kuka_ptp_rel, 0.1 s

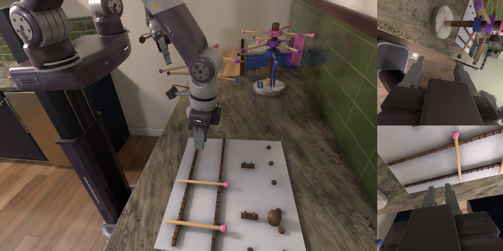R joints 13 44 35 69 2 40 -6, 464 -278 129, -14 5 -99, -14 -99 -3, 23. L joints 63 27 42 114 58 48 -107, 257 266 203, 38 -67 -64, 12 -66 75, 66. Torso joints 941. Base. Camera 537 -739 508, -18 80 -57, 98 14 -11

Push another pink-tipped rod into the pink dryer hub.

R: PTP_REL {A1 1.77, A2 3.63, A3 -0.97, A4 -2.74, A5 -1.38, A6 0.79, A7 -1.82}
